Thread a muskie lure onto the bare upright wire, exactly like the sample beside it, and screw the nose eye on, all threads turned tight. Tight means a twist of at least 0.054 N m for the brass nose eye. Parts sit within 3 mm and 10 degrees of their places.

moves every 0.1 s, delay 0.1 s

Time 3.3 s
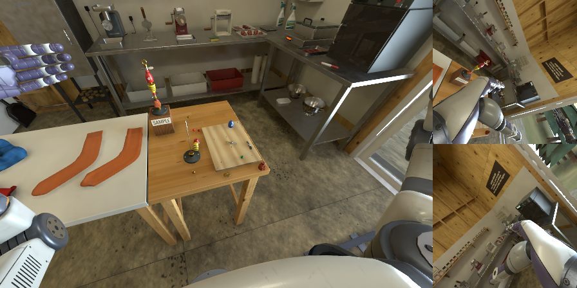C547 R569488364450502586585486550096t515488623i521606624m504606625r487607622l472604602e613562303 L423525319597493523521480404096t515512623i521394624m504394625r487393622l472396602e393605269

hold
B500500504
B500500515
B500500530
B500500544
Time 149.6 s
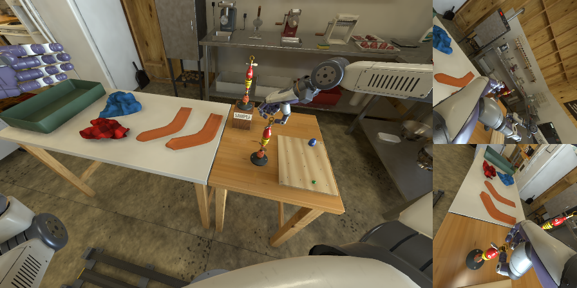C547 R546594362501600500418501557015t517526607i517568608m506543574r490540566l478539559e619533289 L423525319597493523521480404096t515512623i521394624m504394625r487393622l472396602e393605269

R498500500500452501500t500507500i500495500
R497500500500446501500t500510500
R497500500500445500500t501504500i501494500
R497500500500459500500t500496499i501494499
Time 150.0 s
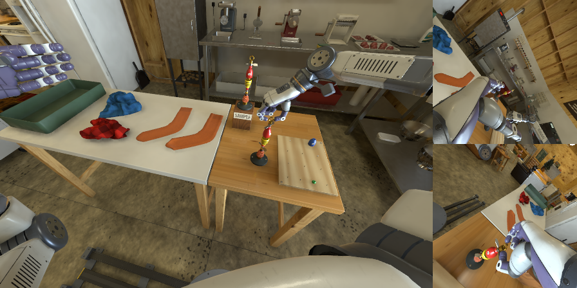C547 R546594363500600500400500493008t517531607i517565608m506543574r490540566l478539559e612534300 L423525319597493523521480404096t515512623i521394624m504394625r487393622l472396602e393605269

Rt500495499i501494499
R501500499500517500500t500499499i500498499
R504500499500545499500t500505498i500497498m500500498r500501498l501501498
R504500499500555500500t501507498i501496497m501500497r500500497
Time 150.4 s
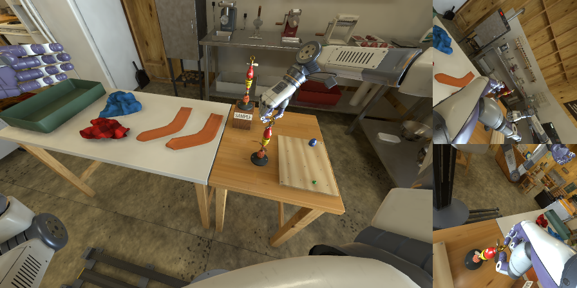C547 R545595362500600500405500468008t517528606i518559608m506543574r490540566l478539559e608533305 L423525319597493523521480404096t515512623i521394624m504394625r487393622l472396602e394605268

R502500500500553500500m501500497r500500497l501500497
R501500499500548501500t501505499i501493497m500500497r500500497l500500498
R500499499501543501500m500500497r500500497l500500498
R500499499501539501500t500504498m500500497r500500497l500500498e504483483
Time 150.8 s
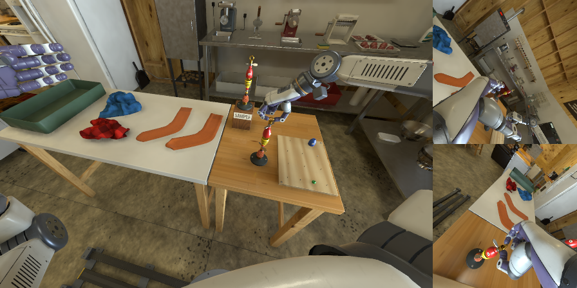C547 R546595363501600499408501539005t518532606i518561608m507543570r490540562l479539556e618533292 L423525319597493523521480404096t515512623i521394624m504394625r487393622l472396602e393605269

R500500499501538500500m500500497r500500497l501501498
R499500499501537500500
R499500498501536500500m500500497r500501498l500501498e485468498
R499500498500536500500e490483503
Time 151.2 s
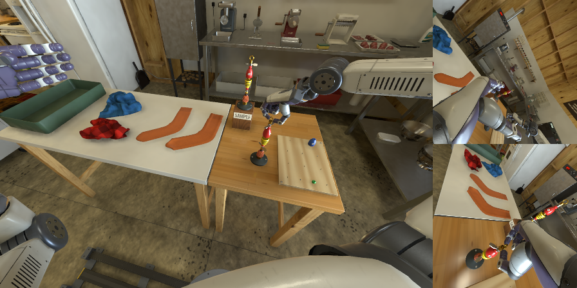C547 R547594363500600500436500577005t518532606i518560608m507544567r491540559l479540554e617523287 L423525319597493523521480404096t515512623i521394624m504394625r487393622l472396602e393605269

R498500498500538500500e494501511
R498500499500544500500m500501498r499501498l500501498e492510520
R499500499501550500500t501505498i502492496e482503527
R499499499501556499500i501493497r499501499e465484533
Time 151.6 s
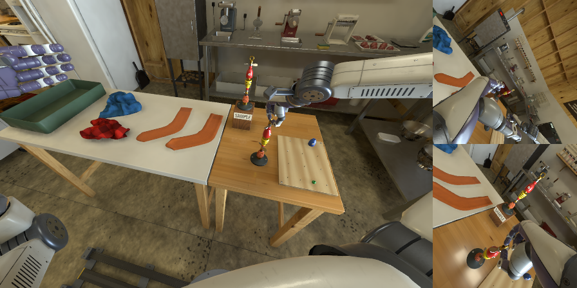C547 R547595362500600499483501599003t517533605i518558607m507544565r491541558l479541552e614522291 L423525319597493523521480404096t515512623i521394624m504394625r487393622l472396602e393606269

R498499499501561499500t500504499m500501499r500502499
R496498498501563499500
R496498499501560499500t500504499i501494497e448486532
R496498500501539499500i501494497e468498522
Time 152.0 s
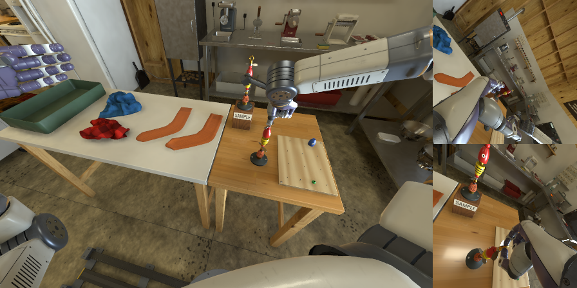C547 R547595361500600499559501581000t518535605i519556607m507545563r490543556l478542551e596514304 L423525319597493523521480404096t515512623i521394624m504394625r487393622l472396602e393605269

R497499500500517500500t501502500i501495498
Rm500500501r500500501
Rt500498502i499506502m500498509r500497508l501498507
Rt500498502i499507502
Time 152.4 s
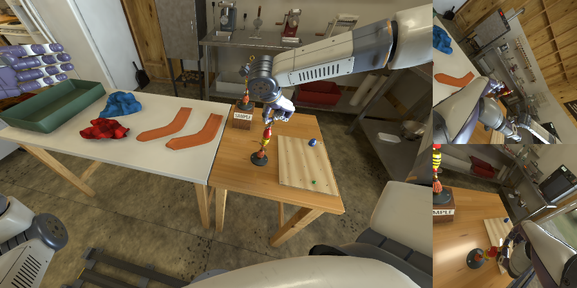C547 R546595361500600499589501546000t518538605i519552606m507545562r490543556l478542551e589514310 L423525319597493523521480404096t515512623i521394624m504394625r487393622l472396602e393605268

Ri499507502
Ri500502500r500500502
R500500500500499500500t500498500i500502500m500500502r500500502l500500502
R501500500500483500500t500490500i499508500m500500502r500500502
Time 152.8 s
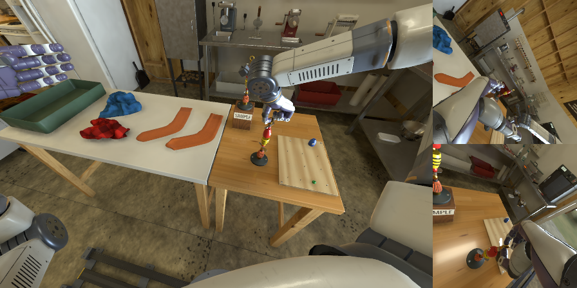C547 R546595361500600499589500546000t518536607i518559608m507543571r490540564l479540558e589513310 L423525319597493523521480404096t515512623i521394624m504394625r487393622l472396602e393605269

R502501501500460500500m500500502r500500502
R503501501501444501500m500500502l500499501
R502500501501439501500
R501500501501440501500
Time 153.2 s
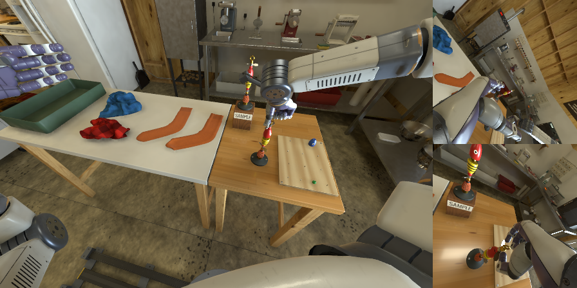C547 R547595361500600499559501581013t518527607i517567608m507543574r490540566l479539559e600516303 L423525319597493523521480404096t515512623i521394624m504394625r487393622l472396602e393605269

R500500502500444500500e540526467
R499500502501449500500e524510472
R499499502501455501500e513501480
R499499501501461501500
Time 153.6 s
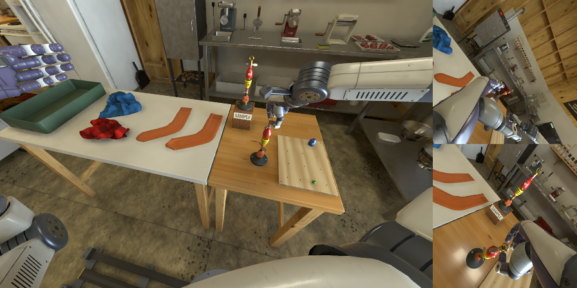C547 R547595362501600499492501600014t518526607i517567608m507543574r490540566l479539560e616525290 L423525319597493523521480404096t515512623i521394624m504394625r487393622l472396602e393605269

R500499502500463501500
R500500502500463501500
R500500502500462501500
R499501500500462500500
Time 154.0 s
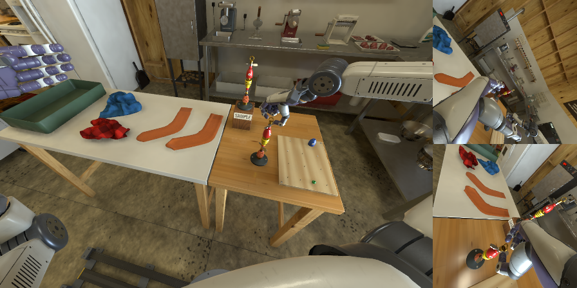C547 R546595362500600500435501576014t518526607i517567608m507543574r490540566l479539560e619530288 L423525319597493523521480404096t515512623i521394624m504394625r487393622l472396602e393605269

R499500500500459500500
R498500500500456500500
R498500501500451501500t500505500i501495500
R498500500500446501500
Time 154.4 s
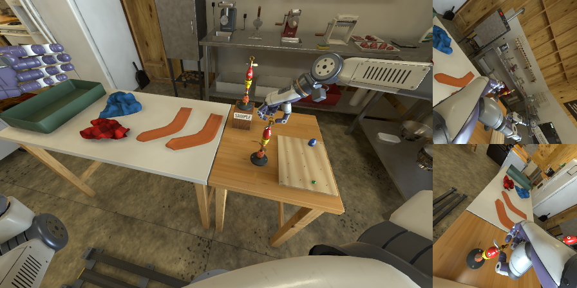C547 R546595362501600500404501528014t518526607i517567608m507543574r490540566l479539560e617534294 L423525319597493523521480404096t515512623i521394624m504394625r487393622l472396602e393606269

R498500500500446501500i500495500
R497500500500460500500t500502500i500495500
R498500500500485500500i500495500
R501500500500520500500t500502500
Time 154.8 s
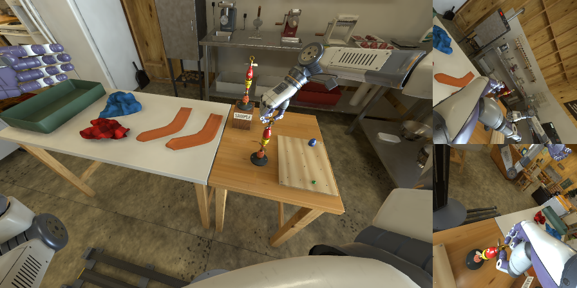C547 R546595362500600500408500461006t518531607i518561608m507543574r490540566l479539560e606533306 L423525319597493523521480404096t515512623i521394624m504394625r487393622l472396602e393605268

R504500499500546499500t500503500
R504499499500555500500t500504500
R502499499501553500500t500500499i500498499
R500500500501548500500t500501498i501495497m500500498r500500498l500501498
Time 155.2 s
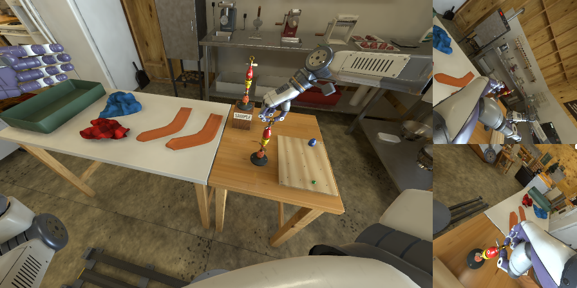C547 R546595362501600499400501507002t518534607i518559609m507543574r490540566l479539560e614534298 L423525319597493523521480404096t515512623i521394624m504394625r487393622l472396602e393606269

R500500500501542501500t500503497i501492496m500500497r500500497l501500497
R501499500501539501500m500500497r500500497l501500497e503483484
R501499499500538500500t501505498m500500497r500500497l501500497
R501499498500536500500t501503499m500500497r500500497
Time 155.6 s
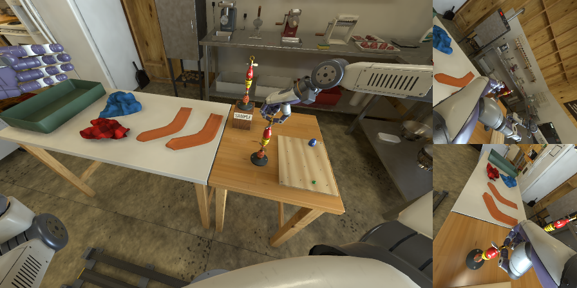C547 R546595362500600500423500564000t517536605i519556607m507543572r490540563l479539557e619531288 L423525319597493523521480404096t515512623i521394624m504394625r487393622l472396602e393605268

R500499497501536500500t500501500i501495498m500500497r500500497l500500498e487469497
R500499497501535500500t500499501i501497499m500500497r500500497l500500498e491485502
R499500497500539500500t500498501m500500497r500501498l500501498e494502511
R499501497500545500500i500498499m500501499l500501499e493511520
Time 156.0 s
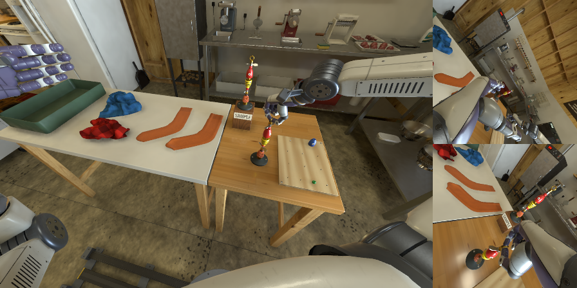C547 R547595362500600500463500593000t517537605i519556608m507543568r490540560l479539554e615520287 L423525319597493523521480404096t515512623i521394624m504394625r487393622l472396602e393605268

R499500497500551499500t500498501m500501501r499501501l500501501e481502529
R499500498500557499500m500500503r499500503l500500502
R499500498500561499500m500500503r500500503l500499503
R498500498501563499500i500499499m500500503r500500503
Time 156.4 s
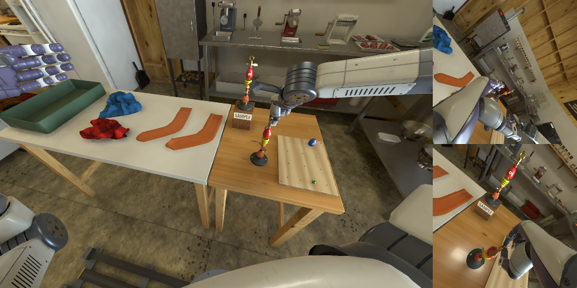C547 R547595362499600499532501595000t517535606i519555608m507544568r490541560l479540554e607520298 L423525319597493523521480404096t515512623i521394624m504394625r487393622l472396602e393605268

R498500498501553499500i500499500r500500501
R499500499500510499500i500499500m500500499r500500499l500501499
R501500500500467500500t500499500i500501500e529511484
R503500500500444500500t500496501i499504500
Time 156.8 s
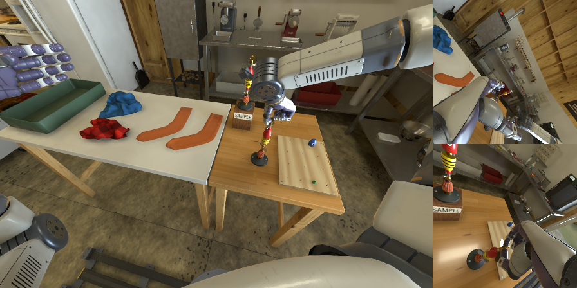C547 R547595361500600500582500557000t517535606i519556608m507544570r490541562l478539556e592512307 L423525319597493523521480404096t515512623i521394624m504394625r487393622l472396602e394605268

R502500500500440500500t500494501i499507500
R500500502500443500500t500493501i499511500m500500502r500500502l500500501
R499500502501447500500m500499503l500500502e534520469
R499500502501453501500t500498500m499500504r500499503
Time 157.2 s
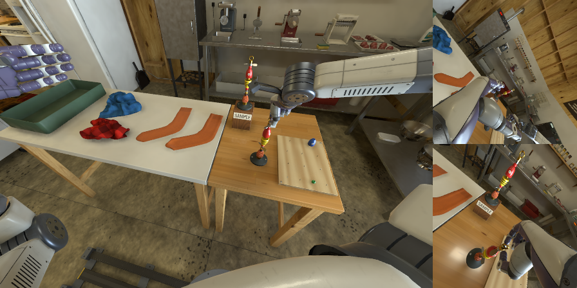C547 R547595362500600499514501599010t517529607i518563608m507544569r490541562l478540556e611522295 L423525319597493523521480404096t515512623i521394624m504394625r487393622l472396602e393605269

R499499501501458501500t500499499i500501500m499500503r500500502l500500502e516512483
R500499501501462501500r500500502
R500499502501463501500m500500501r500500502
R499500502500462500500l501499501
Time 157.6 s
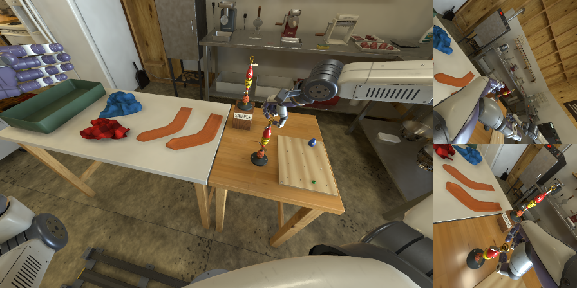C547 R547595362500600500454500589014t517526606i517568608m506543573r490540565l478540558e619528288 L423525319597493523521480404096t515512623i521394624m504394625r487393622l472396602e393605269

R499500502500461500500l501499501
R499500501500461500500
R499500500500457501500
R498500500500454501500
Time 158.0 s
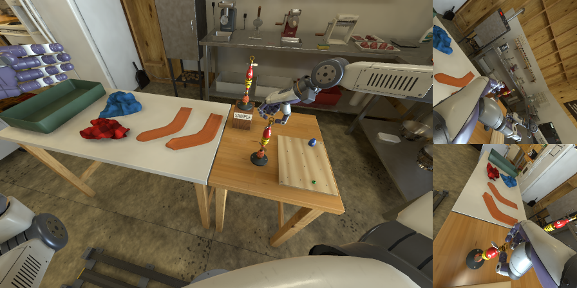C547 R546595362501600500415501553014t517526606i517568608m506543574r490540566l479539559e619533290 L423525319597493523521480404096t515512623i521394624m504394625r487393622l472396602e393605269

R498500500500450500500t500510500i500495500
R497500500500444500500
R497500500500449501500i500495500
R497500500500465501500t501494500i501495500
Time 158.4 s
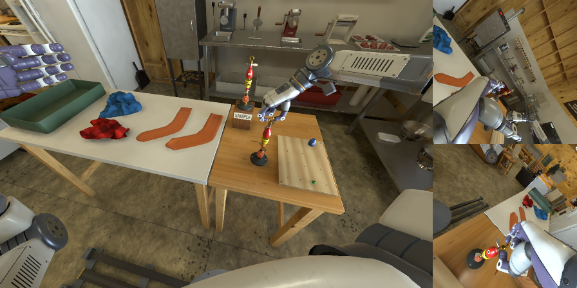C547 R546595362501600500401501486006t517532607i518564608m506543574r490540566l479539559e611534302 L423525319597493523521480404096t515512623i521394624m504394625r487393622l472396602e393605269

R499500499500495500500i501495500
R502500499500530499500t500497499i500498498r500500499
R504500499500551499500t500505498i500497497m500500498r500500497l500500498
R504500500500554500500t500504500i500499500m500500501r500501500l500500501
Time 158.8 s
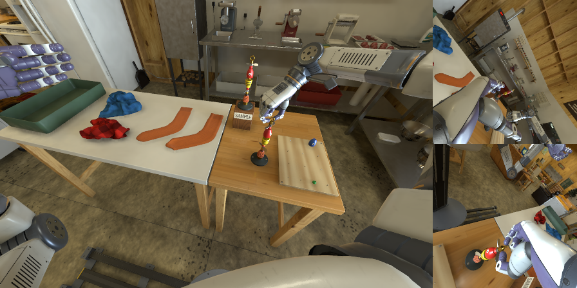C547 R546595362500600500403500475008t518528606i518559608m506543574r490540566l479539559e610534304 L423525319597493523521480404096t515512623i521394624m504394625r487393622l472396602e394605268

R502500500500551500500t500499500i500499500m500500501r500500501l500500501
R501500500501546500500t501500500i500496499m500500501r500500501l501500500
R501500500501542501500t501503498i501495497m500500497r500500497l500500497
R501499499501539501500t500505498i501494497l501500497
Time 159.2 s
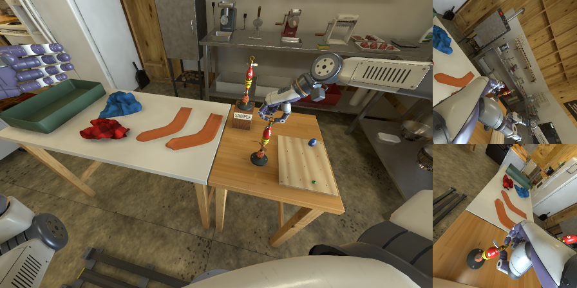C547 R546595362501600499410501544006t517530606i518560608m506543574r490540566l479539559e619533291 L423525319597493523521480404096t515512623i521394624m504394625r487393622l472396602e393605269

R501499499501538500500m500500497r500500497
R500499499501537500500t500505499i501494498m500500497r500500497l501501498
R500499499500537500500i501494498m500500497l500500498e488473500
R499499498500538500500t501504499m500500497r500500497l500500498e491490507
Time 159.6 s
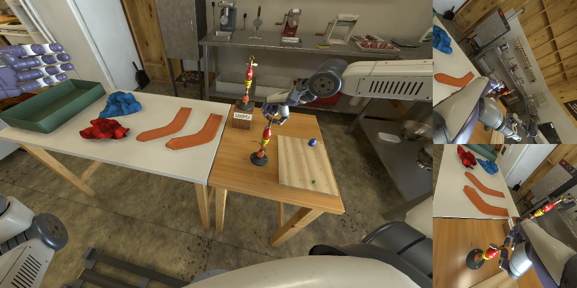C547 R547595362500600500441500580001t517535604i518558607m506543570r490540562l479539556e617525287 L423525319597493523521480404096t515512623i521394624m504394625r487393622l472396602e393605268

R499500498500542499500t501504499i501494497m500500497r500500497l500500498e493505516
R499500498500547499500i501493497m500500497l500501498e488508525
R500499498500554499500i501495498m500500497r500501498l500501498
R499499498500559499500t500501500i501497499m500501498l500501498e455474536
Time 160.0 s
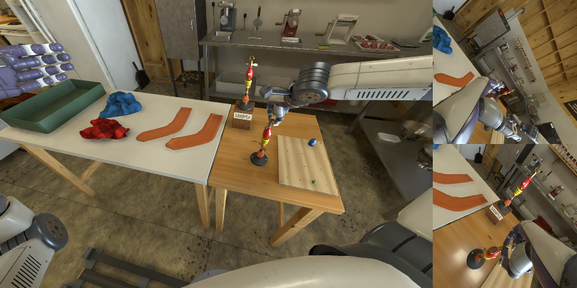C547 R547595362500600499502501600000t518538604i519554607m506543566r491540559l479540553e614524293 L423525319597493523521480404096t515512623i521394624m504394625r487393622l472396602e393605269

R498499498500563499500t499500501i500499500r499502499l500501499
R498499498500563499500m500501501r499501501l500500501
R498500498500548499500t500499501i500499500m500500503r500500502l500499502
R498500499499524499500m500500504r500500503l501499503
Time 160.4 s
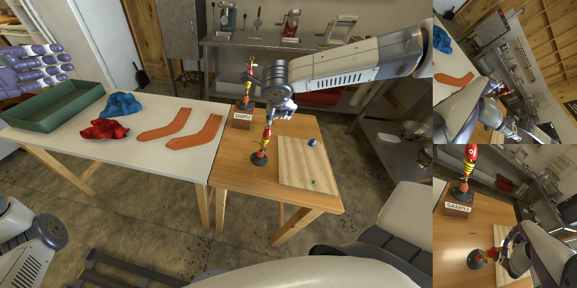C547 R547595361499600500569501572000t517538605i519554607m506544564r490542557l478541552e594514307 L423525319597493523521480404096t515512623i521394624m504394625r487393622l472396602e393606269

R499500499i500499500m500500504r500500503l501499503
Rm500500504r500500503
Rr500499503l500499502
R499500499500495499500r500500501l500500501
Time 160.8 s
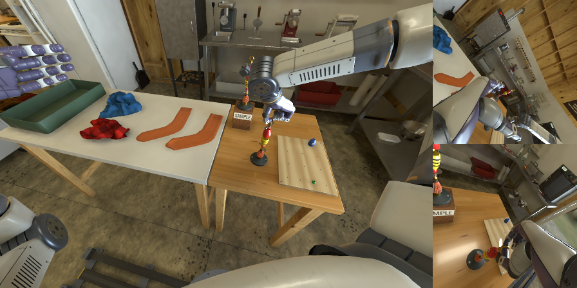C547 R547595361499600500589500546000t517537606i519554608m506544569r490541561l479540555e589513310 L423525319597493523521480404096t515512623i521394624m504394625r487393622l472396602e393606269

R500500500500474500500i500499500m500500499r500500499l500500499
R501501501500452500500t500499500i500501500m500500498
R502500501500440500500t500496500i500503500e555524468
R502500501500439500500t499494501i499507500
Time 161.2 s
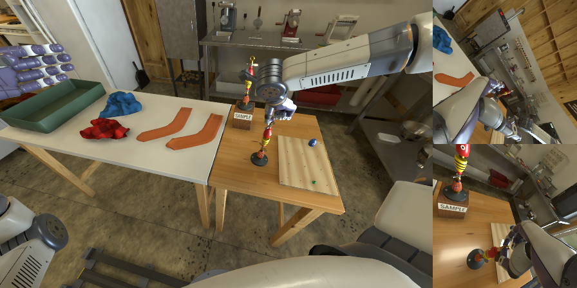C547 R547595361500600500576500565000t518537606i519554608m506544570r490541562l479540556e597515305 L423526319597493523521480404096t515512623i521394624m504394625r487393622l472396602e394606268

R501500501500441501500t499491501i498513500m500500502r500500502l500500502
R499500502500444501500t500493501i499510500l501499502e534518467
R499500502501450501500m500500505r500500502l500500503e519503474
R499498502502458501500t500498500r500500502l500500502e511499482
